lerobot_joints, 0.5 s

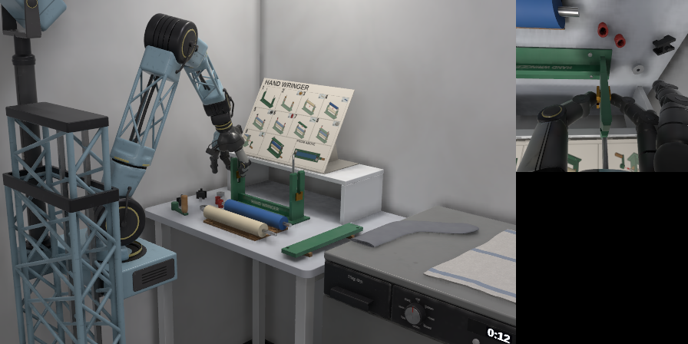R joints 17 18 42 113 -33 35 -44, 698 180 120, 38 3 -92, 2 100 4, 18, tips 0 -20 175, 30 95 176, 0 22 178, -30 96 176. Torso joints 289. Camera -938 -1503 754, 69 67 -26, 70 -72 0
{"j1.pos": 17.5, "j2.pos": 18.3, "j3.pos": 41.7, "j4.pos": 113.0, "j5.pos": -32.7, "j6.pos": 35.0, "j7.pos": -43.6, "grip.pos": 12, "thumb_x.pos": 0.0, "thumb_y.pos": -19.8, "thumb_z.pos": 175.2, "index_x.pos": 30.3, "index_y.pos": 94.6, "index_z.pos": 176.5, "middle_x.pos": 0.0, "middle_y.pos": 21.7, "middle_z.pos": 177.9, "ring_x.pos": -30.3, "ring_y.pos": 95.8, "ring_z.pos": 175.8, "t1.pos": 289.0}

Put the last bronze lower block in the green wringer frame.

{"j1.pos": 16.0, "j2.pos": 19.3, "j3.pos": 40.0, "j4.pos": 114.2, "j5.pos": -35.1, "j6.pos": 32.8, "j7.pos": -41.3, "grip.pos": 3, "thumb_x.pos": 0.0, "thumb_y.pos": -18.3, "thumb_z.pos": 174.7, "index_x.pos": 30.3, "index_y.pos": 94.5, "index_z.pos": 176.5, "middle_x.pos": 0.0, "middle_y.pos": 17.2, "middle_z.pos": 176.9, "ring_x.pos": -30.3, "ring_y.pos": 96.2, "ring_z.pos": 175.4, "t1.pos": 289.0}
